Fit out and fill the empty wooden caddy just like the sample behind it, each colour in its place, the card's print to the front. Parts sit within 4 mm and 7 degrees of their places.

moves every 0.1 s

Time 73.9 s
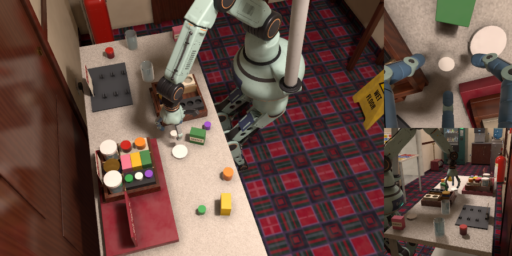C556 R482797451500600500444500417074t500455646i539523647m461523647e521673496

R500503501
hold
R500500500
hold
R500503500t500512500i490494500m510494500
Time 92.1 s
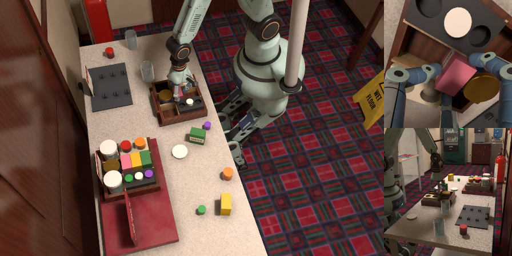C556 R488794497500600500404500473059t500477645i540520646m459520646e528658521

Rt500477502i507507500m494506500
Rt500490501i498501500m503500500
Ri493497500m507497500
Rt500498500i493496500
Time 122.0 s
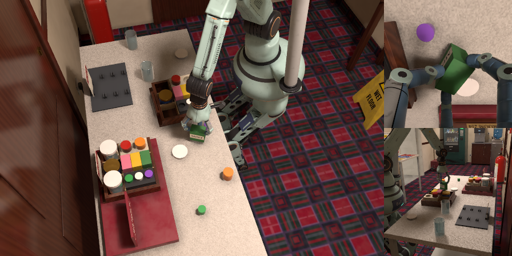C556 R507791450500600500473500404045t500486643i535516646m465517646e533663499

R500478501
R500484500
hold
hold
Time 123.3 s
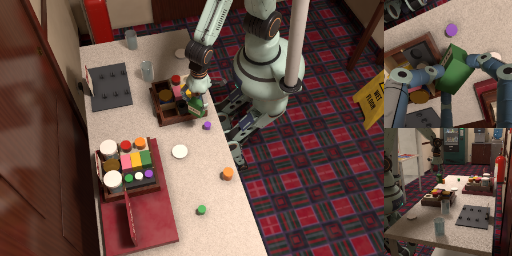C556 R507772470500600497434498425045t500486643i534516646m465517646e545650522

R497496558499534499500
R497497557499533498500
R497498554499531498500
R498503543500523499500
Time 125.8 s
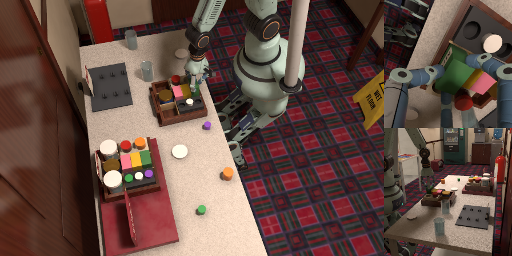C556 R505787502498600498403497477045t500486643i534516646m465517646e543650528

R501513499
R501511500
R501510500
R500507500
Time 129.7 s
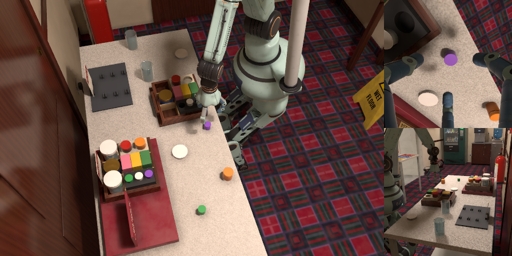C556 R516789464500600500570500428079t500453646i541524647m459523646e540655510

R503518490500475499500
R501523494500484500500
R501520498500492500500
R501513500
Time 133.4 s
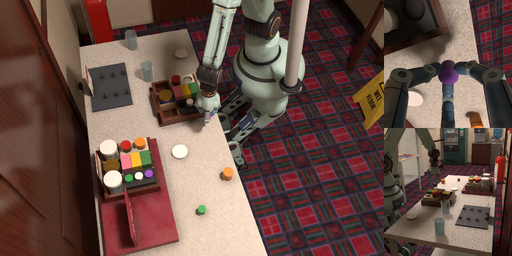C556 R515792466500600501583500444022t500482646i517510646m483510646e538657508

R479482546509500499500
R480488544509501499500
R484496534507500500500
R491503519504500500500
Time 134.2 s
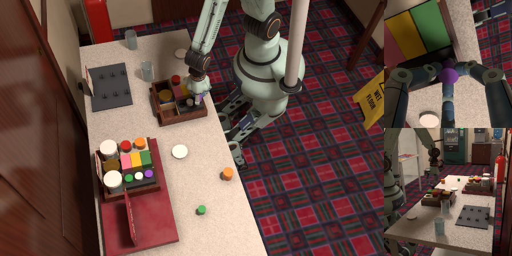C556 R507788485502599513583506444022t500482646i517510646m483510646e537655515

hold
R499503501
R499506501500500501500
R500505500
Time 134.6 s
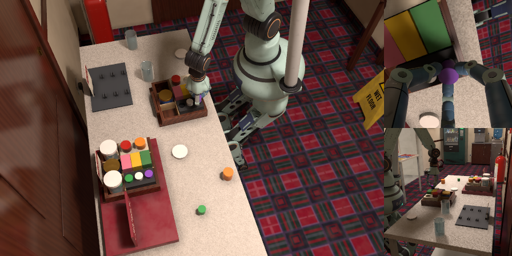C556 R507790486501599513583506444022t500482646i517510646m483510646e536655515

R500503499499500500500
R500503500496500500500
R500504502493500501500
R500506504492500501500
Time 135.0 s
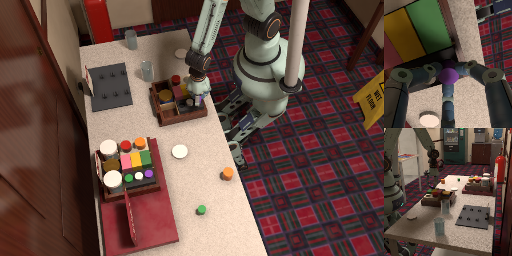C556 R507791486500600507583504444022t500482646i517509646m483510646e536655516

R500507504493500500500
R500506502496500500500
R500505501
R500503500
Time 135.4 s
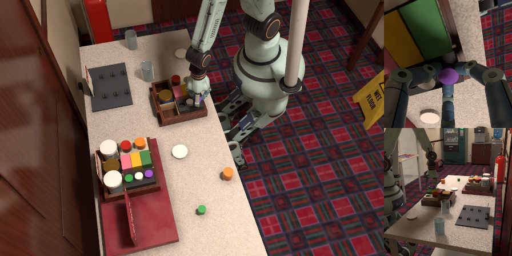C556 R507794486500600500583500444022t500482646i517509646m483510646e535655516

hold
hold
Rt500506497i492495496m507496497
Rt500502499i497498499m502499499
Rt500499500i501501500m499501500
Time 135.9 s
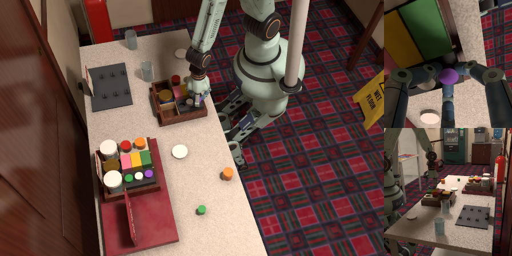C556 R507794486500600500583500444022t500482646i517509646m483510646e535655516

Rt500497500i503502500m497502500
Rt500495500i505503500m496502500
Rt500490500i508504500m493504500
R500501500t500489500m492505500
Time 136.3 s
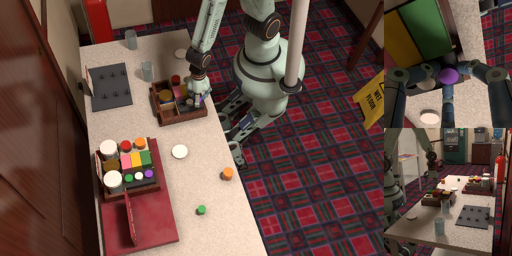C556 R507794486500600501583500444031t500477646i521512646m479512646e535655516

Rt500490501i504502501m492505501
R500500500m494504501
R500493500t500498501m499501501
R501485497t500503499i496498498m503498499
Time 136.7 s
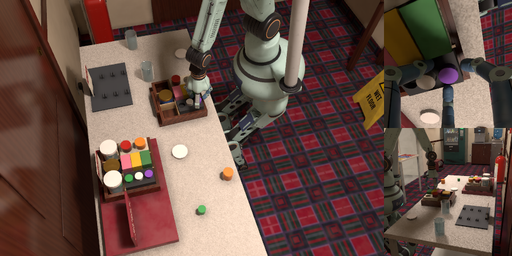C556 R507794486500600501583500444046t500468647i525514647m472516646e536655517

R507482482500499500500t500508498i491495497m509494498
R513483464500496500500t500510497i488494495m512493496
R518491449500492500500t500500501i500500501m500500501
R521499442499489499500i506504502
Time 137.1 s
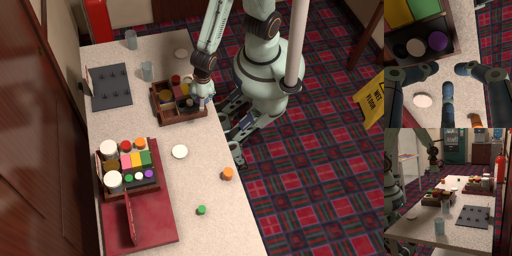C556 R512787472499600501586501449026t500476645i516509644m481511644e540654514

R522502440499488499500
R523503439499487499500
R523503439499487500500
R523503439499487500500
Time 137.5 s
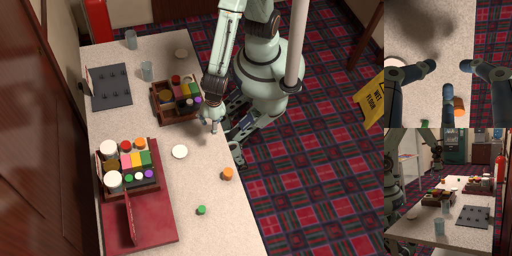C556 R521787446500600501594501466040t500472647i524514646m476514646e540660499

R523502440499487499500
R523502439499487499500
R521503440499487500500
R521504442499488500500
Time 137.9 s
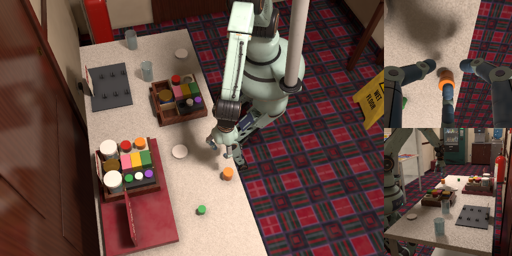C556 R530788419500600501599500485040t500472647i524514646m476514646e544669483

R517509454499492500500
R511515469499496499500
R504515486
R501511496
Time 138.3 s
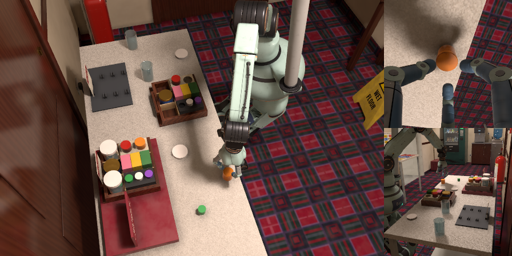C556 R535793405501600501600499493040t500472647i524514646m476514646e546679472

R500506500
hold
hold
hold
Rt500493500i507503500m494504500
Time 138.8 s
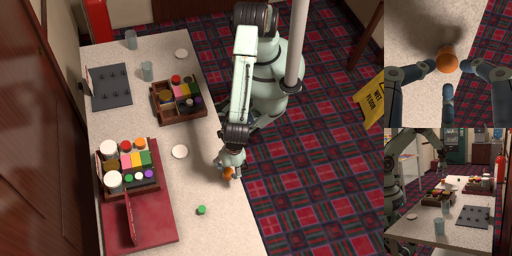C556 R535795405501600500600499493040t500472647i524514646m476514646e545679472

R500502500
R498510501500500501500m495503500
R497516502
R498516502
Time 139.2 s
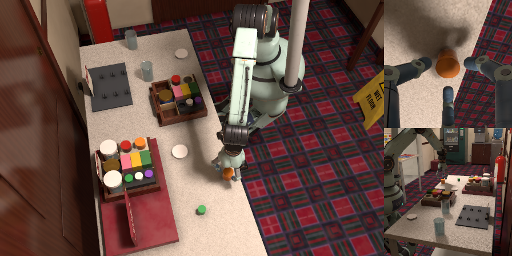C556 R534799405500600500600500493053t500465647i530517646m470517647e545681471

R499511501
R500507501
hold
R500500500
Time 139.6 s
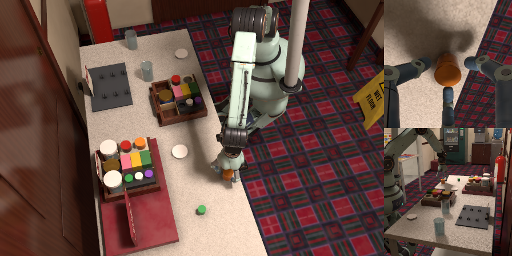C556 R534802405500600500600500493054t500465647i531517646m470517647e544682470

hold
Rt500506500i495498500m505497500
Rt500512500i490495500m510494500
Rt500512500i490495500m510494500
Rt500502499i498499499m502498499
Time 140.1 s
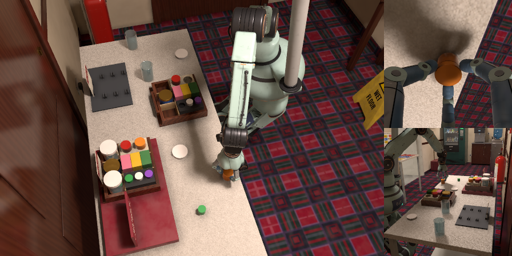C556 R534802405500600500600500493037t500475647i523513647m477514647e545682470

Rt500504498i495497498m506496497
Rt500507496i492495496m509494495
R500498500
R500488500t500507498i491495497m509495497
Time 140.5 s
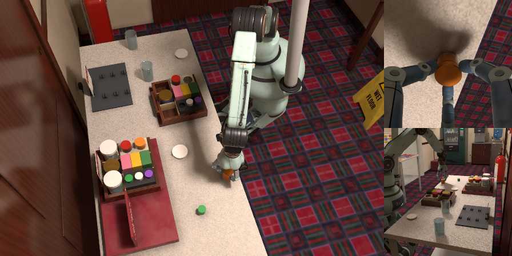C556 R534801405500600500600500493035t500475646i523513646m478513646e545682470

R500479500
R500477500i492496497
R500480500i492495497
R500488500t500508497i490494496m511494496
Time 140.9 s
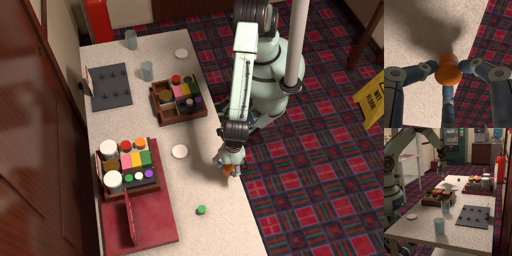C556 R534792405500600500600500493035t500475646i523513646m478513646e545678473

Rt500509496i489493495m512493495
Rt500510496i488493495
hold
R500500502
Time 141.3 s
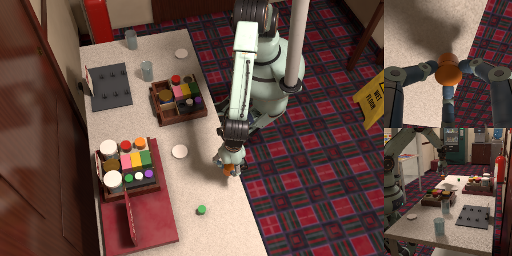C556 R534792405500600500600500493035t500475646i523513646m478513646e546677474

R497498511
R492495522500501500500
R485491538500504500500
R480489552501509500500
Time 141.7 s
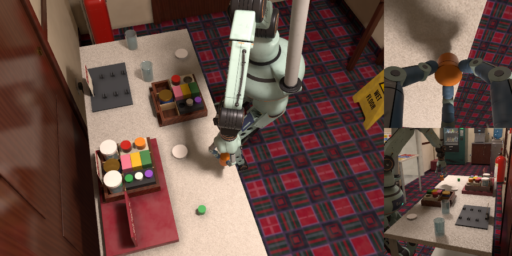C556 R530789418500600500599500488034t500475646i522513646m478513646e544672480

R478488558502513499500
R478488559502516499500
R478488559503518499500
R478488558503518499500
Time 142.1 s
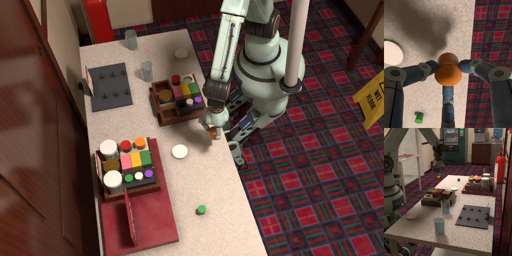C556 R521784444502600502594499465034t500475646i522513646m478513646e541661497

R477488559504518499500
R477487559504518500500
R478488559504518500500
R478488559504518500500
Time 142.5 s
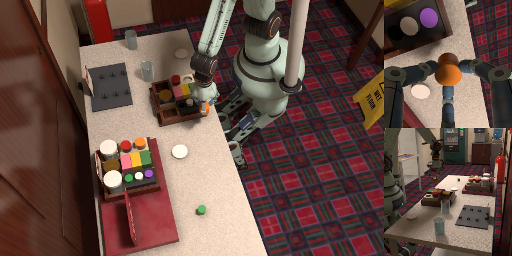C556 R513780467503600505582500443034t500475646i522513646m478513646e542654514

R478488558504518500500
R477488559504518500500
R477488560504518500500
R477489560504518501500
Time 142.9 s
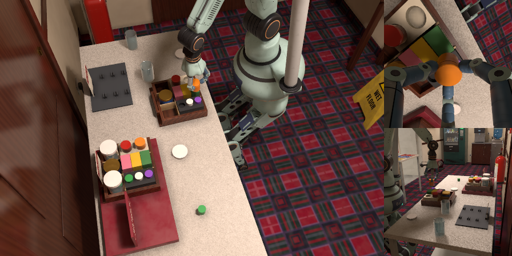C556 R503774496506600508561503421034t500475646i522513646m478513646e546649527

R478495558504517501500
R480504552504515501500
R486519536504511501500
R493531518503506500500
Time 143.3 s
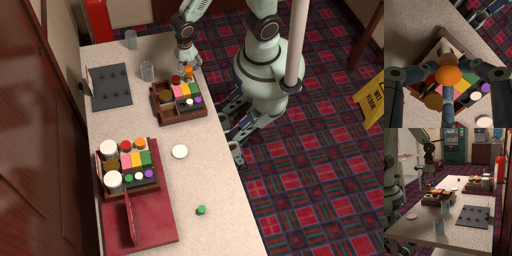C556 R497777514507599510546506411034t500475646i522513646m478513646e544649531

R497527506
R499516502
R500507501t500509497i488494495m512492495
R500502500500500501500
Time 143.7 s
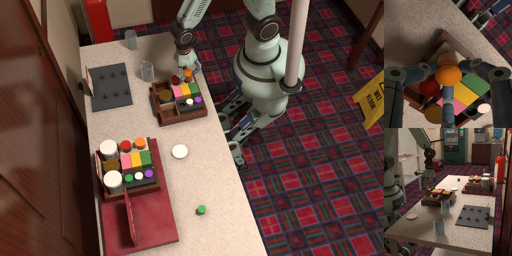C556 R496785516507599511544507411034t500475646i522513646m478513646e537652528

hold
hold
R500500500499500499500
R499502499498500498500
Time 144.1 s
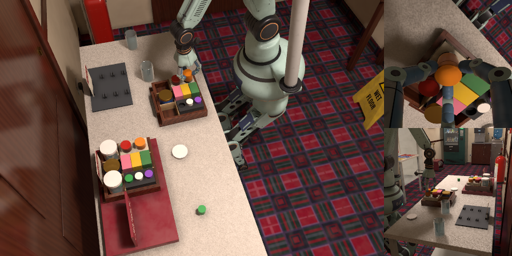C556 R496785516508599510544506411035t500475646i522513646m478512646e537652528

R499503499
R500503500
R500502500
R499502499
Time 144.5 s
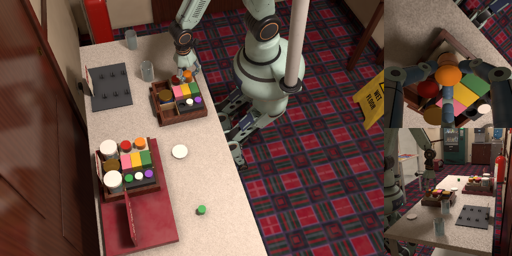C556 R496786516509599509544505411035t500475646i522513646m478512646e536653528

R500503500497500501500
R501504502495500502500
R502506503495500503500
R502507503495500504500
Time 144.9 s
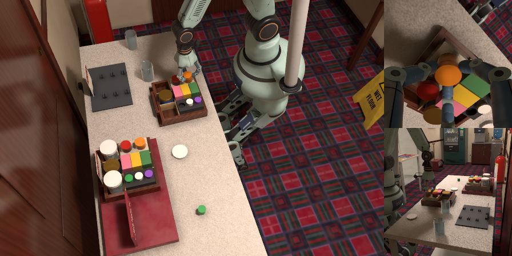C556 R496789516505600503544500410034t500475646i522513646m478512646e536653529

R501506502
R501505501
hold
hold
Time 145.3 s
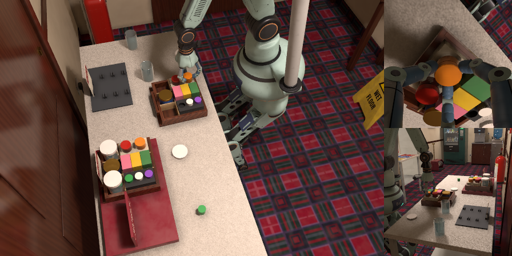C556 R497791517503600501544500410034t500475646i522513646m478512646e535653529

Ri489493495
hold
Rt500507497i492494496m510495496
Rt500502499i497498499m503498499
Rt500499500i501501500m499500500
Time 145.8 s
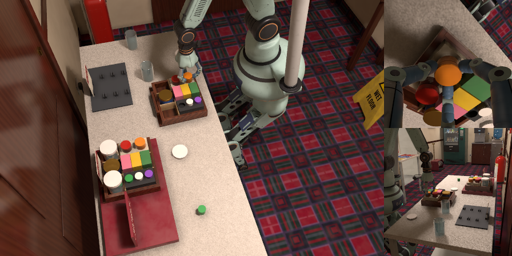C556 R497791517503600501544500410036t500474646i523513646m478513646e535653529

Rt500497500i502502500m497501500
Rt500495500i504503500m495502500
Rt500491500i507505500m492505500
Rt500493500i506503500m494504500
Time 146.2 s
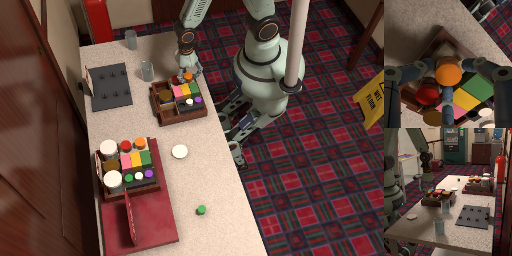C556 R497791517503600501544500410049t500467646i528516646m472516646e535653529

hold
R500499500
R500492500
R497485502i500500501
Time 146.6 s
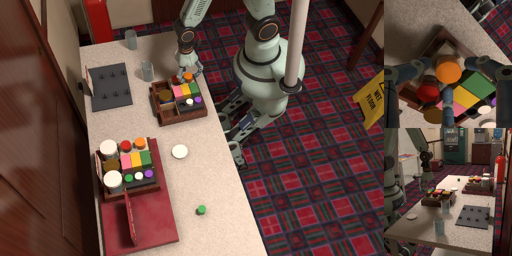C556 R496789517503600501544500410054t500465646i530517646m469517646e536652530

R487480513500502500500
R474480526500504500500
R462487536500508500500
R457495542500513501500
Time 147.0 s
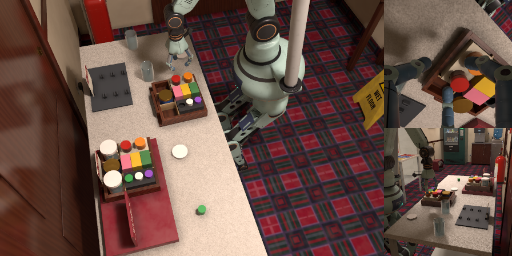C556 R484781529503600500536499407054t500465646i530517647m469517646e538651533

R454498544501516501500
R454498545501517501500
R454498546501517501500
R454499545501517501500
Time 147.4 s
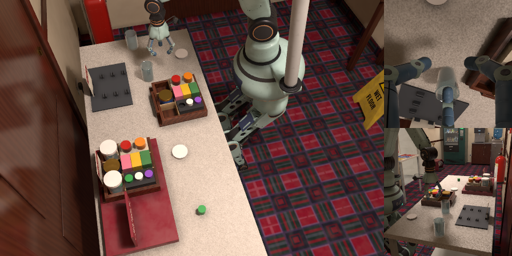C556 R464780549502600500511499401054t500465646i530517647m469517646e526657539

R453499545501517502500
R454498544501517502500
R454498545501518501500
R454499544501517501500
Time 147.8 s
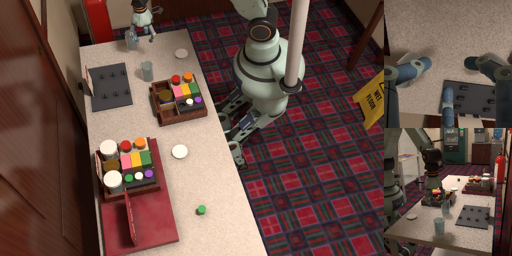C556 R445779569502600500485500401054t500465646i530517647m469517646e513666548

R454499545500516502500
R457500542500514502500
R466506533501510501500
R477512522501505501500
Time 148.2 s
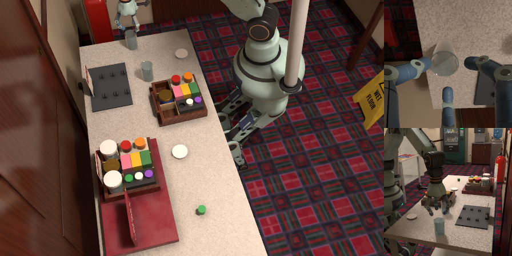C556 R428781585501600499468500405054t500465646i530517647m469517646e502679557

R489514510
R497511503
R499506500
R500502499
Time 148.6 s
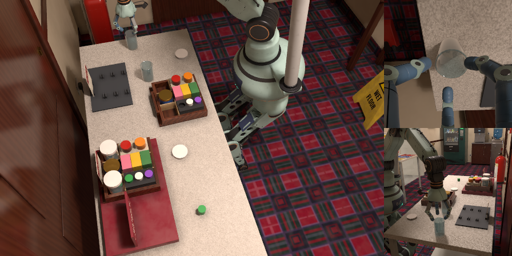C556 R427784587500600500467500405054t500465646i530517647m469517646e499683559

hold
hold
R500501500t500493501i506504500m495504501
R500502500t500490501i509505500m492505501
R501506497t500491500m492505500
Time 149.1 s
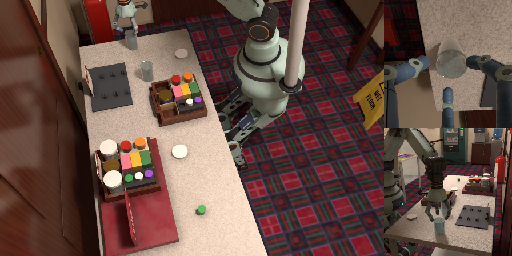C556 R427785587500600500467500405064t500460647i534520647m466520647e499683559

R501510495
R501514496
R500516498
R500513499
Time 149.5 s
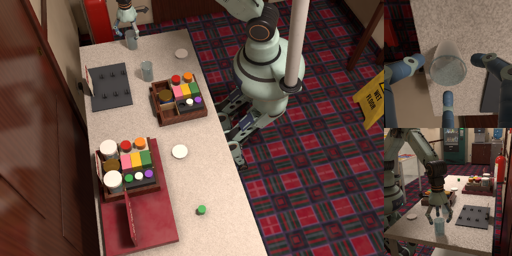C556 R427790585500600500467500405074t500455646i539522647m461523646e497685559

R500508499
R500504500
hold
hold
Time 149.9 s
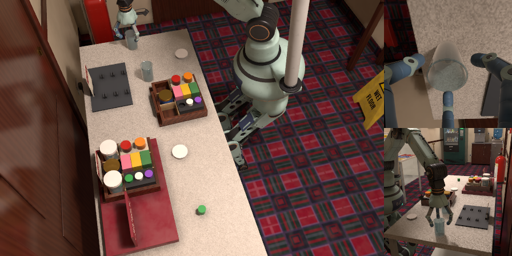C556 R427793585500600500468500405074t500455646i539522647m461523646e497686559

hold
Rt500512500i489494500m510494500
hold
Rt500512500i489494500m510494500
Rt500502500i497498499m503498500
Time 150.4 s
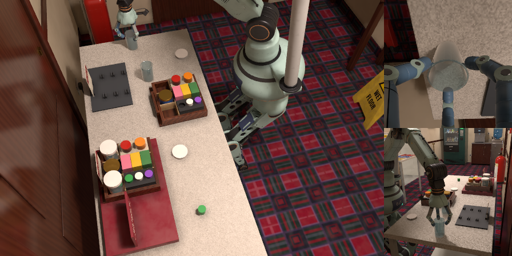C556 R427793585500600500467500405056t500464647i531518647m468518647e497686559

Rt500505498i493496497m506496498
Rt500510496i487492494m512493495
Rt500512496i485491494m515492494
Ri486491495
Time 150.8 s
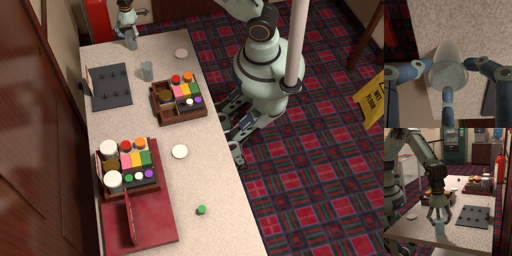C556 R427793585500600500468500405051t500466646i529517646m471516646e497686559

R500493500
R500483500
R500476500
R500476500
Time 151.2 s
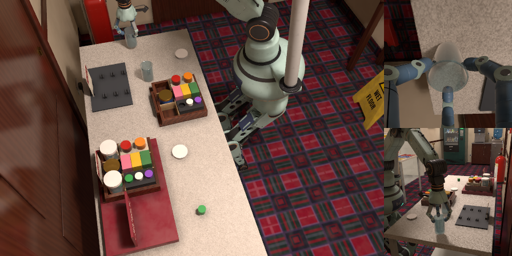C556 R427787585499600500467500405051t500466646i529517646m471516646e499683558

R500484500
R500493500
hold
hold
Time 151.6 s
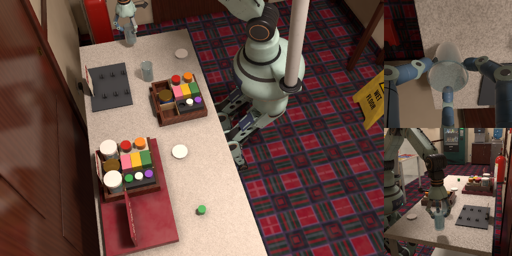C556 R427783585500600500467500405051t500466646i529517646m471516646e500681558

R501488498
R504476493i487490495
R512468479500496499500
R521467464500493499500
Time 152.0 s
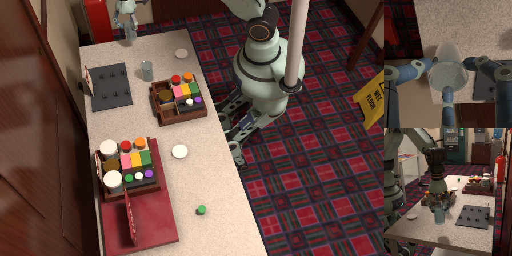C556 R429774581500600500470500405051t500466646i529516646m471516646e504676555

R527476453500491500500
R530487447500489500500
R531494445500488500500
R532495445500488500500m512493496
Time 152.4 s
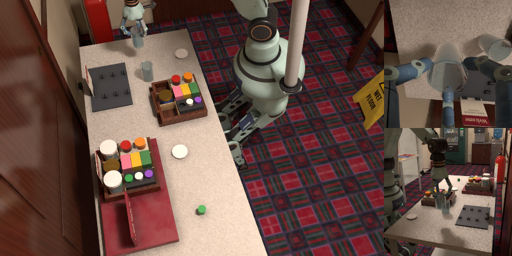C556 R441767559499600501485500401051t500466646i529516646m471517645e516663544

R533495444500489499500
R532496444500489499500
R532496444499488499500
R531496445499488500500
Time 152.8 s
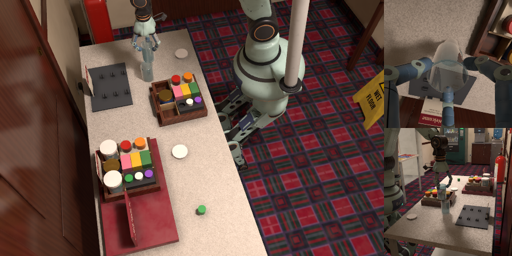C556 R455765534499600501502501400051t500466646i529516646m471516645e528656535

R532496445499489500500
R530498447499490499500
R523509459499492499500
R514521474
